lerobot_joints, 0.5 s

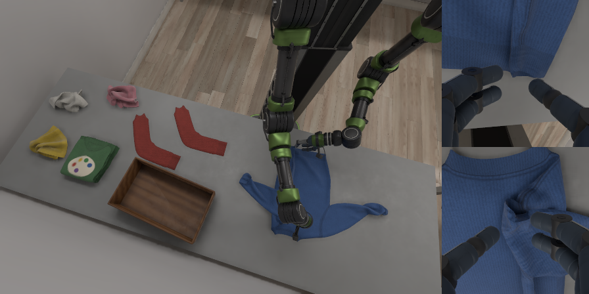R joints -7 25 65 38 -77 106, 632 -91 856, 0 0 -100, -24 -97 0, 30, tips 0 -24 145, 12 23 147, -12 23 146. L joints -22 -22 111 59 -76 101, 276 -9 848, -8 -33 -94, -5 -94 34, 25, tips 0 22 146, 12 -20 147, -12 -21 147. Torso joints 699. Base. Camera 653 -410 1835, -34 -1 -94, -4 100 1
{"right_j1.pos": -6.6, "right_j2.pos": 25.1, "right_j3.pos": 65.0, "right_j4.pos": 38.1, "right_j5.pos": -76.8, "right_j6.pos": 105.9, "right_grip.pos": 24, "right_thumb_x.pos": 0.0, "right_thumb_y.pos": -24.1, "right_thumb_z.pos": 145.3, "right_index_x.pos": 11.5, "right_index_y.pos": 23.0, "right_index_z.pos": 146.5, "right_middle_x.pos": -11.5, "right_middle_y.pos": 23.2, "right_middle_z.pos": 146.4, "left_j1.pos": -22.4, "left_j2.pos": -22.3, "left_j3.pos": 111.0, "left_j4.pos": 59.1, "left_j5.pos": -75.5, "left_j6.pos": 100.8, "left_grip.pos": 20, "left_thumb_x.pos": 0.0, "left_thumb_y.pos": 22.0, "left_thumb_z.pos": 145.7, "left_index_x.pos": 11.5, "left_index_y.pos": -20.4, "left_index_z.pos": 146.6, "left_middle_x.pos": -11.5, "left_middle_y.pos": -20.6, "left_middle_z.pos": 146.8, "t1.pos": 698.9, "forward.pos": 0.0, "left.pos": 0.0, "turn_left.pos": 0.0}

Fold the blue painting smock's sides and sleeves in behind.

{"right_j1.pos": -3.6, "right_j2.pos": 17.6, "right_j3.pos": 81.1, "right_j4.pos": 37.6, "right_j5.pos": -81.7, "right_j6.pos": 108.5, "right_grip.pos": 24, "right_thumb_x.pos": 0.0, "right_thumb_y.pos": -24.1, "right_thumb_z.pos": 145.3, "right_index_x.pos": 11.5, "right_index_y.pos": 23.8, "right_index_z.pos": 146.4, "right_middle_x.pos": -11.5, "right_middle_y.pos": 23.5, "right_middle_z.pos": 146.6, "left_j1.pos": -5.9, "left_j2.pos": -21.4, "left_j3.pos": 117.3, "left_j4.pos": 59.8, "left_j5.pos": -89.2, "left_j6.pos": 96.8, "left_grip.pos": 20, "left_thumb_x.pos": 0.0, "left_thumb_y.pos": 22.3, "left_thumb_z.pos": 145.8, "left_index_x.pos": 11.5, "left_index_y.pos": -20.6, "left_index_z.pos": 146.6, "left_middle_x.pos": -11.5, "left_middle_y.pos": -20.5, "left_middle_z.pos": 147.0, "t1.pos": 698.9, "forward.pos": 0.0, "left.pos": -0.1, "turn_left.pos": 0.0}
